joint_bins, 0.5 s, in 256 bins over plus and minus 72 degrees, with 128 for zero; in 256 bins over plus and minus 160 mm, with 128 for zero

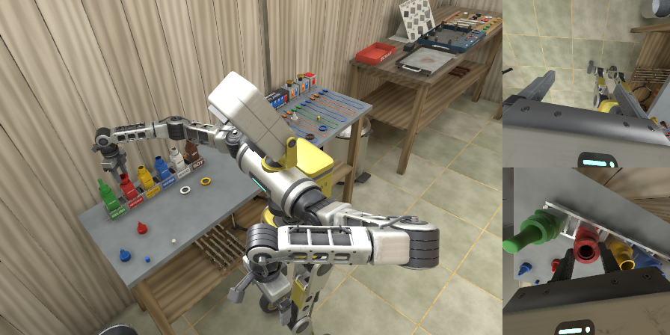R joints 79 68 -70 51 81 -95 25, 444 -599 165, 0 0 -100, -69 -73 0, 45. L joints 3 122 22 118 130 -94 35, 303 317 360, 0 0 -100, 0 -100 0, 110. Torso joints 477. Base. Camera 493 656 1095, -36 -67 -65, -83 54 -9

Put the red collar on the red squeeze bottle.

124 128 128 128 129 132 128 90 128 128 128 128 128 128 128 255 128 128 128 128
